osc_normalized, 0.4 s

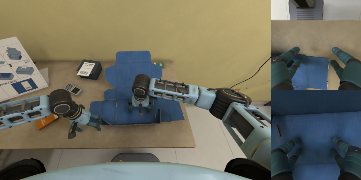R 392 -23 17, 0 0 -100, -1 100 0, 79, tips 19 -48 131, 19 48 131, -19 47 131, -19 -47 131. L 287 223 40, -8 -14 -99, -3 99 -14, 77, tips 19 47 131, 19 -47 131, -19 -47 131, -19 47 131. Base. Head 0 56. Camera 125 2 600, 56 0 -83, 0 -100 0

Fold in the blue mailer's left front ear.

[-0.018, -0.055, -0.073, 0.013, 0.003, 0.014, -0.39, 0.000, 0.009, 0.000, 0.000, 0.000, 0.000, 0.000, 0.000, 0.000, 0.000, 0.000, 0.000, -0.039, -0.056, 0.009, -0.001, 0.001, 0.027, -0.38, 0.000, 0.000, 0.000, 0.000, 0.000, 0.000, 0.000, 0.000, 0.000, 0.000, 0.000, 0.000, 0.000, 0.000, 0.000, 0.000, 0.000]
